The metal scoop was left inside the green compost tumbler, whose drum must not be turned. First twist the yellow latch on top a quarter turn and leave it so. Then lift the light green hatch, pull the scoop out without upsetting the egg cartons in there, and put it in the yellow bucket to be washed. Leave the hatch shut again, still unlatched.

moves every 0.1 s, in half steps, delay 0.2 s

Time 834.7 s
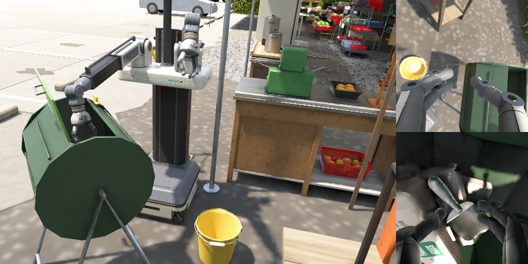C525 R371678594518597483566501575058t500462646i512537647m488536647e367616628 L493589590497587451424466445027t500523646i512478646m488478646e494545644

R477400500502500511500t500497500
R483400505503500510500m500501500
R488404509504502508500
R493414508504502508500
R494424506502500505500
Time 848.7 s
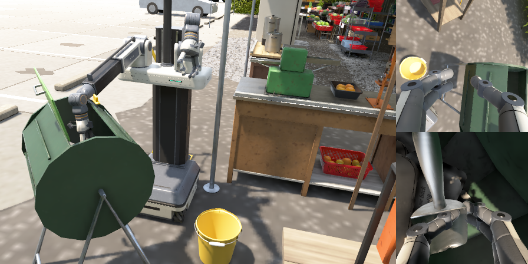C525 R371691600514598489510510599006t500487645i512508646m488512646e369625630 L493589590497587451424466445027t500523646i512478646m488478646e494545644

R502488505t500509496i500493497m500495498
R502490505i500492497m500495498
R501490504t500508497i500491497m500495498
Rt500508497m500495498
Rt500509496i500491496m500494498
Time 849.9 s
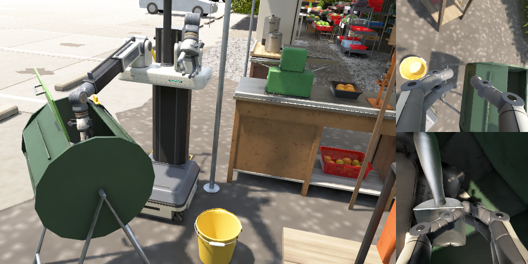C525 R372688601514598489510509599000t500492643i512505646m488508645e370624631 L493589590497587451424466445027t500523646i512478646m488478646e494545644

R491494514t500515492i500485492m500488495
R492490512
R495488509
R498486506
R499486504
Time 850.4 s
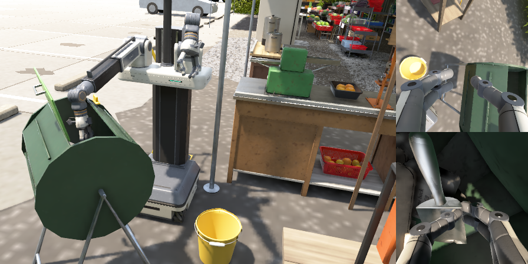C525 R369687603515598489510509599000t500492643i512504645m488508645e368622633 L493589590497587451424466445027t500523646i512478646m488478646e494545644

R499486504
R499488502
hold
hold
R501496503
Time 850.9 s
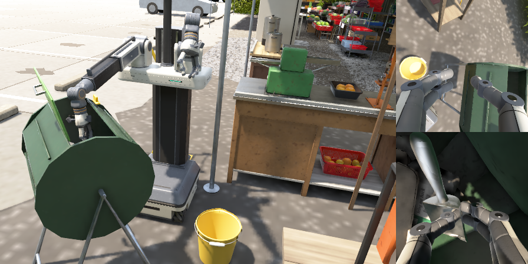C525 R369685604514598490510509599000t500492644i512504645m488507645e367620634 L493589590497587451424466445027t500523646i512478646m488478646e494545644

hold
R500498500
R499502497499500502500
R498506495
R498508495501500504500
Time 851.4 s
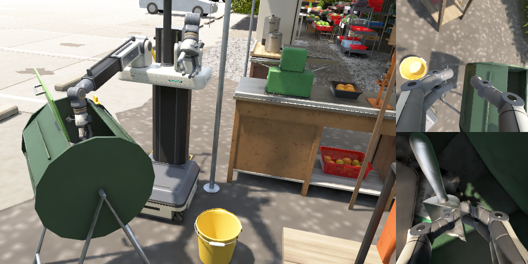C525 R369685604514598490510509599000t500492644i512504645m488507645e368620634 L493589590497587451424466445027t500523646i512478646m488478646e494545644

R497510497
R498510499503500503500
R498510499503500503500t500516492i500485493m500489495
R499512497t500519490i500483492m500486494
R498510499501500503500t500521488i500481490m500483492
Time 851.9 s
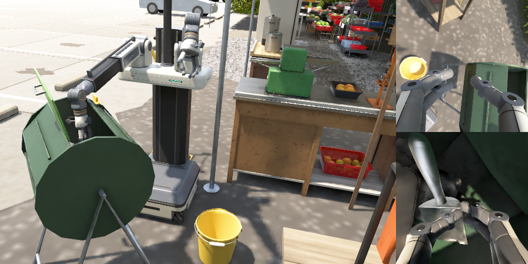C525 R368687602511599491509508599000t500492643i512504645m488508645e368622631 L493589591497587451424466445027t500523646i512478646m488478646e494546644

Rt500522487i500478487m500482491
hold
Rt500521488
hold
R497502503502500501500
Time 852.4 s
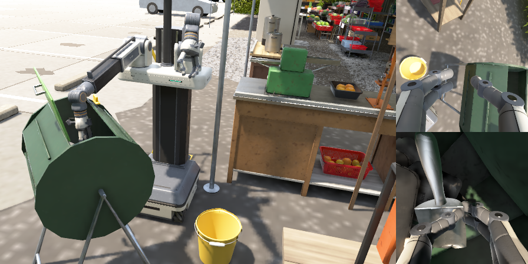C525 R368688602510599491509508599000t500493643i512505646m488508645e369623631 L493589590497587451424466445027t500523646i512478646m488478646e494546644

R494500504504498501500
R491498507504494501500
R486498510505490504500
R483498511507488505500
R481498510507486505500
R480500510505484504500
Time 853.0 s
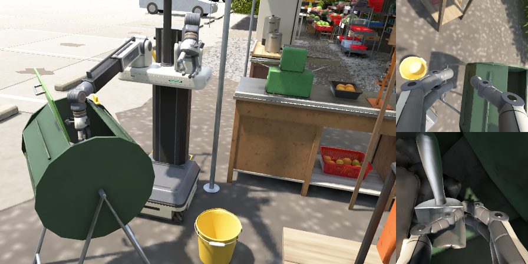C525 R367688603509599493505506600000t500493643i512505646m488508645e368622631 L493589590497587451424466445027t500523646i512478646m488478646e494546644

R481500510506484502500
R484500509506486502500
R487500506503490503500i500477486
R490500505503492503500
hold
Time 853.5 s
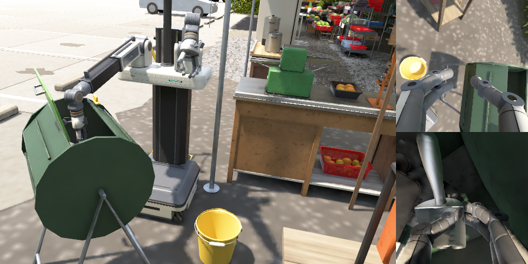C525 R363688605508600499492502600000t500493643i512505646m488508645e365622629 L493589590497587451424466445027t500523646i512478646m488478646e494545644

hold
hold
Rt500511495i500487494m500491496
R499498504t500499500i500499500m500499500
Rt500498500i500501500m500501500
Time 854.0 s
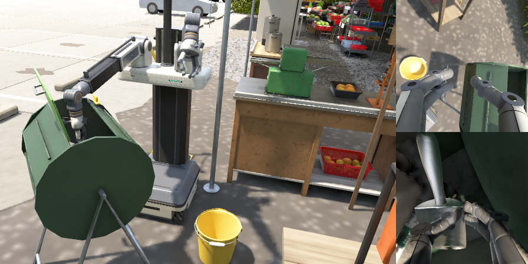C525 R361688605507600500488501599000t500493643i512505646m488508645e365622629 L493589590496587451424466445027t500523646i512478646m488478646e494546644

R499496502t500498500i500503500m500502500
Rt500497499i500504499m500504499
Rt500494500i500509499m500506500
Rt500492502i500508500m500506501
Rt500495502
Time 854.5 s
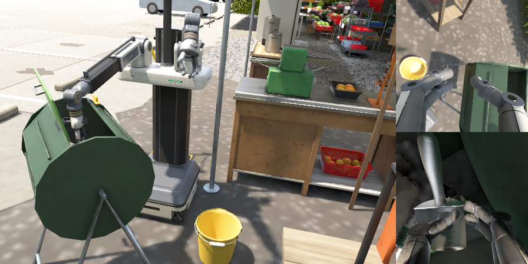C525 R361687605506600501488500599004t500489643i512509646m488511645e365622629 L493589590497587451424466445027t500523646i512478646m488478646e494545644

hold
Rt500499501
hold
Rt500495500i500505500m500505500
Rt500492500i500508500m500508500
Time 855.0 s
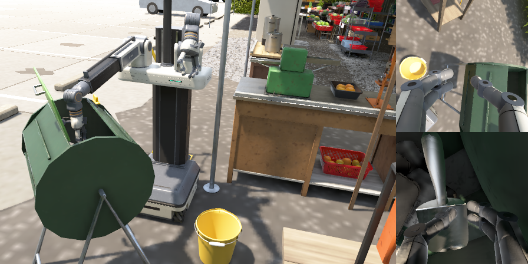C525 R361687605506600501488500599016t500483645i512516646m488516646e365622628 L493589590497587451424466445027t500523646i512478646m488478646e494545644

hold
hold
hold
hold
hold
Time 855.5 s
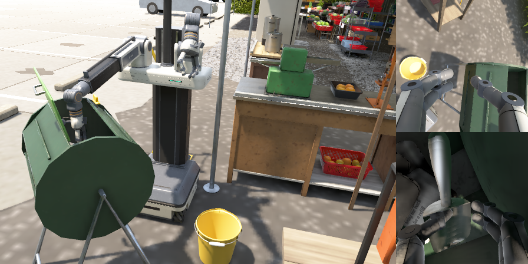C525 R361687605506600501488500599031t500475645i512523646m488524646e365622628 L493589590497587451424466445027t500523646i512478646m488478646e494545644

hold
R499494502
R499490502
hold
hold
hold
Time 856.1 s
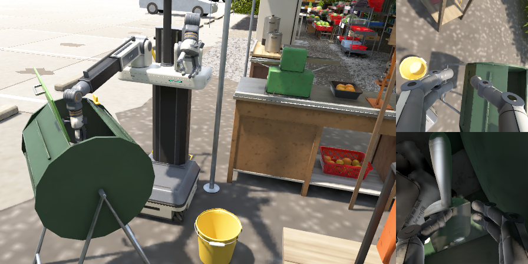C525 R361687605506600501488500599032t500475645i512524646m488524646e365621629 L493589590497587451424466445027t500523646i512478646m488478646e494545644

R508492503
R511490504
R509490503
hold
hold
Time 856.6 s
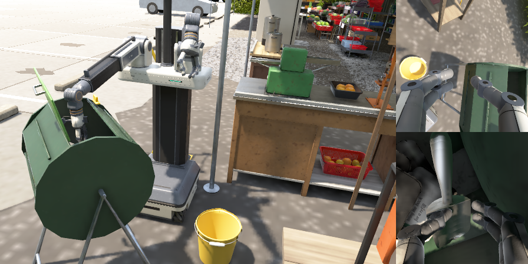C525 R362686605506600501488500599032t500475645i512524646m488524646e366620629 L493589590497587451424466445027t500523646i512478646m488478646e494545644

hold
R501500498498500499500t500491500i500509500m500509500
R501502496496500501500t500490500i500510500m500510500
R500504494496500501500
R500502494494502500500
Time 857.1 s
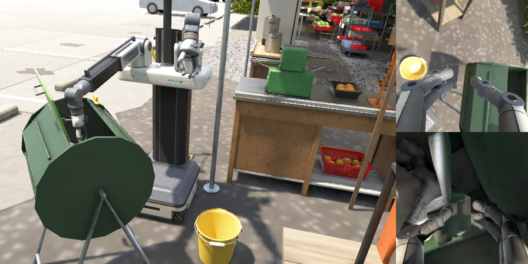C525 R363686605506600500488501599039t500471646i512527647m488527646e366620629 L493589590497587451424466445027t500523646i512478646m488478646e494545644

R501502492494502500500
R500504494494500500500
R501502492496500501500
R500500494496500501500
R499498496496500501500
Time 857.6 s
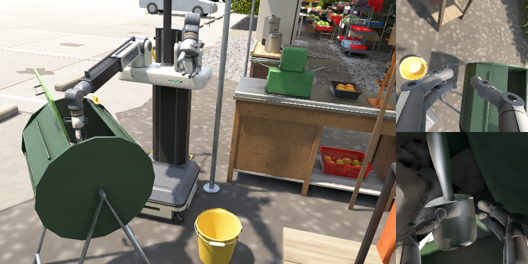C525 R363687603506600495489506599052t500465645i512534647m488534646e366622629 L493589590497587451424466445027t500523646i512478646m488478646e494545644

R499498497496500501500
hold
hold
hold
Rt500505500i500495500m500495500
